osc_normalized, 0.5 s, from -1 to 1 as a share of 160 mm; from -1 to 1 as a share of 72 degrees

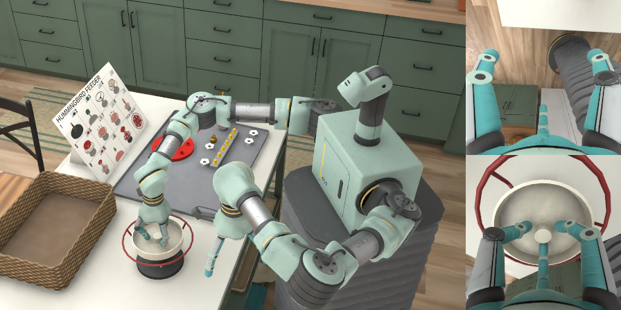R 578 -158 115, 0 0 -100, -98 20 0, 42, tips 0 -29 147, 25 15 146, -25 15 147. L 429 143 324, 0 0 -100, 0 -100 0, 142, tips 0 82 147, 71 -41 147, -71 -41 147. Base. Camera 690 1013 1362, -22 -75 -63, -96 27 1

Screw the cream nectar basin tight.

[0.000, 0.002, -0.001, 0.004, 0.000, 0.796, 0.41, 0.000, 0.000, 0.000, 0.000, 0.000, 0.000, 0.000, 0.000, 0.000, 0.000, 0.000, 0.000, 0.000, 0.000, 0.000, -1.00, 0.000, 0.000, 0.000, 0.000, 0.000, 0.000, 0.000, 0.000, 0.000, 0.000, 0.000, 0.000]
